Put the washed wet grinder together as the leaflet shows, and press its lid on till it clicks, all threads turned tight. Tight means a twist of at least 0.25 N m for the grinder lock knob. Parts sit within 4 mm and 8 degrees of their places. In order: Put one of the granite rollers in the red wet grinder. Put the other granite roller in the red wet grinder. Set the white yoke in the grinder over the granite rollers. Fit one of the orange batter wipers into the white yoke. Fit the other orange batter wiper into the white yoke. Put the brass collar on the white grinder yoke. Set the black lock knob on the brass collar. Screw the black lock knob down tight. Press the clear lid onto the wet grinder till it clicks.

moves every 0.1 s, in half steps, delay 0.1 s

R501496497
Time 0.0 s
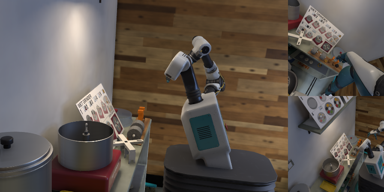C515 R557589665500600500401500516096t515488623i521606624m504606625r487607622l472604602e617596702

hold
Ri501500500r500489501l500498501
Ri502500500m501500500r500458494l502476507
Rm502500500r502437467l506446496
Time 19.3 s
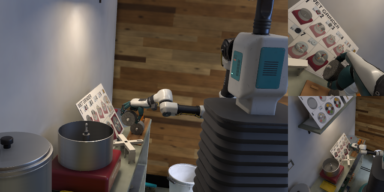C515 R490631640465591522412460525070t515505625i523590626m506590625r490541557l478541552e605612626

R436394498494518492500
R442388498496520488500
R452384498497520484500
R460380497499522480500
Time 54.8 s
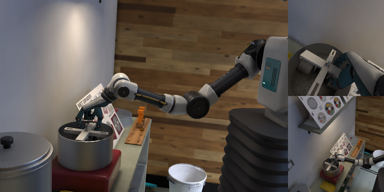C515 R456616545495599485401497512044t515517624i523576625m506576625r490540566l479539560e561586554

R497414514500500504500
R491412539501496510500
R485418565501494516500
R480426581501492520500
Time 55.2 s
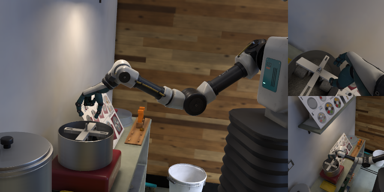C515 R454601551491599486401492510046t515516624i523577625m506577625r490540566l479539560e559584556

R482432589500492522500
R484436591500492522500
R491444596503490520500
R497452598503490520500
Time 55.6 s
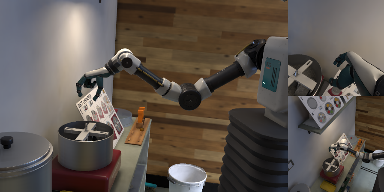C515 R450587572475596485403475503046t515516624i523577625m506577625r490540566l479539560e557582574

R505464605505490518500
R512476609505490514500
R520494610505490510500
R529510604506490506500
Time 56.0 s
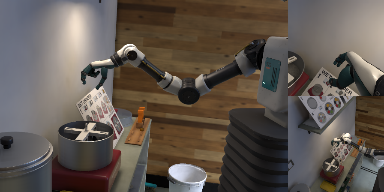C515 R451583595466593487406465495046t515516624i523577625m506577625r490540566l479539560e561581595

R535524601506492502500
R539532597506494500500
R542540593504496496500
R544546587503498492500
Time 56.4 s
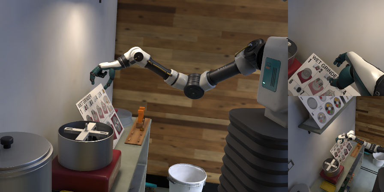C515 R459590615467594489407466489046t515516624i523577625m506577625r490540566l479539560e572580613

R548552586503500490500
R552552584503502490500
R554550580501504490500
R556550580501506490500
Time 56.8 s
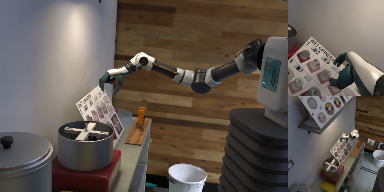C515 R469601633473596490404472490046t515516624i523577625m506577625r490540566l479539560e583575626

R558550580501506488500
R558548580503506488500
R560544580503508486500
R565542579503510486500
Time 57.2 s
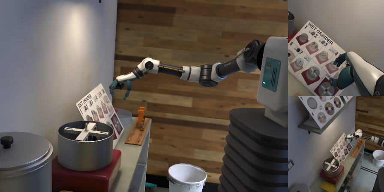C515 R480611648480598492402479493046t515516624i523577625m506577625r490540566l479539560e590571633

R567538577503512488500
R569536579503512488500
R568530581503512488500
R572528581505514486500
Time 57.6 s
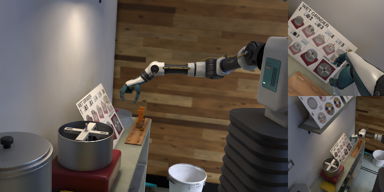C515 R495620667489599495401489502046t515516624i523577625m506577625r490540566l479539560e599561641

R573526579505514486500
R573526579505514486500
R561520567505512490500
R545512545505508492500
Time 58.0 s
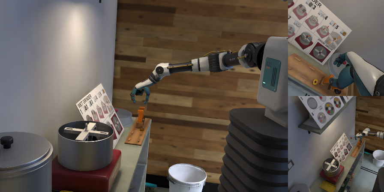C515 R509627683497600499401498512046t514516624i523577625m506577625r490540566l479539560e602554644

R526504524
R514500507500502498500
hold
hold
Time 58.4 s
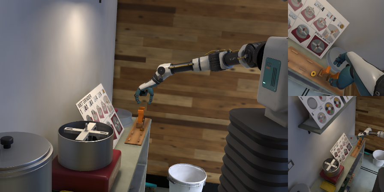C515 R513628687499600499401500514046t515516624i523577625m506577625r490540566l479539560e602554645

R502494494
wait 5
R504494494
hold
R504494494
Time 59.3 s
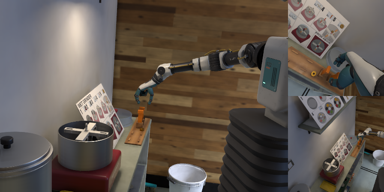C515 R513628687500600499401500514046t515516624i523577625m506577625r490540566l479539560e602554645

hold
hold
R492520493502502500500
R483546491
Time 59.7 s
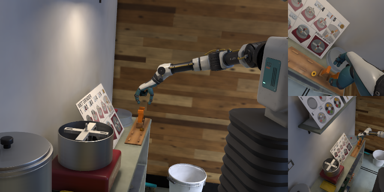C515 R512629687499600500401499514046t514516624i523577625m506577625r490540566l479539560e602556644

R481558485500502498500
R489548489
R497532492
R502518494
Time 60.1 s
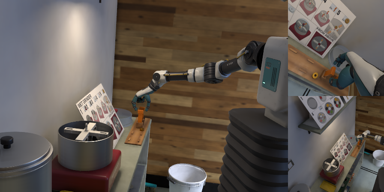C515 R509639686501600500401501515046t515516624i523577625m506577625r490540566l479539560e596568637

R504504494
R504498496
hold
hold
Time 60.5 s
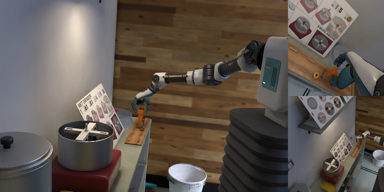C515 R509641685500600500401500515046t515516624i523577625m506577625r490540566l479539560e594570635

hold
Rt500505500i500495500m500495500
R504494496502502500500
Rt500505500i500495500m500496500
R502494496500500502500t500504500i500495500m500496500
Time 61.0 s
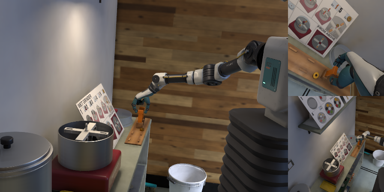C515 R509641686500600501401500516037t515520624i523572625m506573625r490540566l479539560e595570635

Rt500503500i500495500m500496500
Rt500503500i500495500m500496500
R504496496t500504500i500494500m500496500
Rt500499500i500499500m500495500
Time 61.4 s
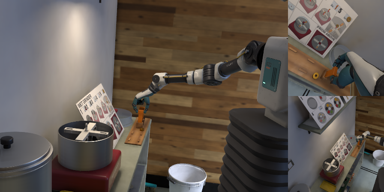C515 R509641686500600500401499515030t515523624i524567626m506568625r490540566l479539560e595570635

Rt500502500i500498499m500499500
Rt501507499i500497499m500499499r500500499l500500499
R504492496t501510498i500496499r500500497l500500497
R504468496m500498499l501500497
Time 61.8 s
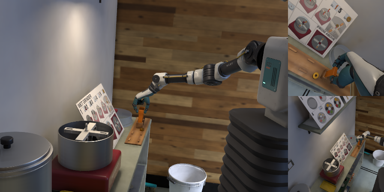C515 R509641686500600500401500515028t515524624i524566626m506567625r490540565l479539558e595570636

R500438496i499495499m500497499r500500497
R493418491498506498500i499494499m500496499r500500497l501501498
R483410487496512498500t501507499r500500497l500500498
R471404480494520496500
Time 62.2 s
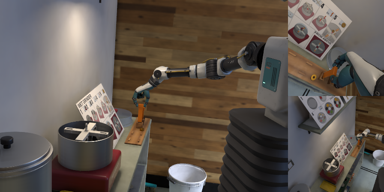C515 R507627685501600499402501519028t515524624i524566626m506567625r490540561l479540555e599561641

R464402475492524495500t501509498r500500497l500500498
R462398471494528496500t501508499m500498500l500501498
R466398468496528494500t501509498m500497499r500501498l500501498
R475398460498528496500t502510498i499494498l500501498
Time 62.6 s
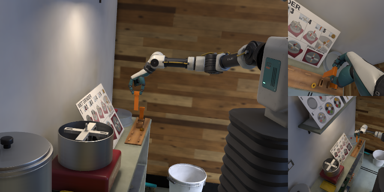C515 R499607680504600495407505537028t515524624i524566626m506567625r491540558l479540553e595557641

R481400457500528496500t502511497i499493498m500496498r499501499
R489400455502528498500t502511498r499501499l500501499
R493398451502528498500l500501499
R502400450506528500500m500497499r500501499
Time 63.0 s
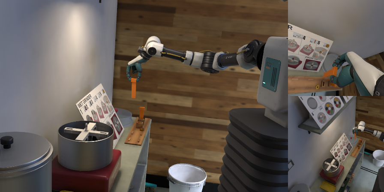C515 R496587671504600495417506555027t515524624i524566626m506566624r490541557l478542551e591555640

R506402446506526502500
R514404447508526505500
R520408447506526504500
R519430459506520502500
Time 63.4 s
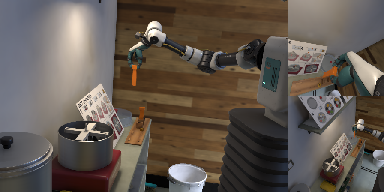C515 R497567661501600500429501570027t515524624i525566626m506566625r490542556l478542551e588555639

R514454471504512502500
R507480484
Rt502509498r500501499
Rt501508499i498494499m500499500r500501500
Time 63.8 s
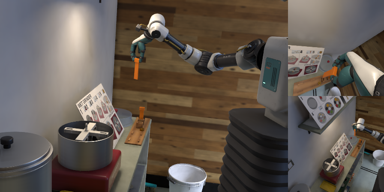C515 R499562657499600501433499574027t515524624i525566626m506566625r490542556l478542551e585557637

hold
Rl500500501
Rt502508498i499494498
R500496498
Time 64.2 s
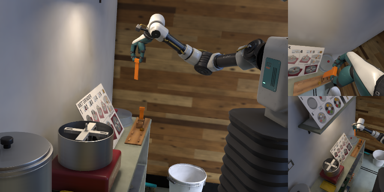C515 R499562657500600501433499574027t515524625i524566626m506567625r490543556l478542551e585557637

hold
R500498498
hold
hold
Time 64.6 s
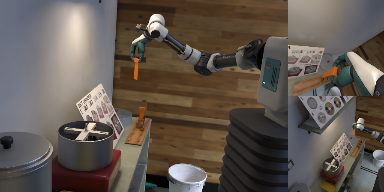C515 R498562657500600501433499574027t515524624i524566626m506567625r490543557l478542552e584557636

hold
B500500503
B499500511
B499501524
B498501536
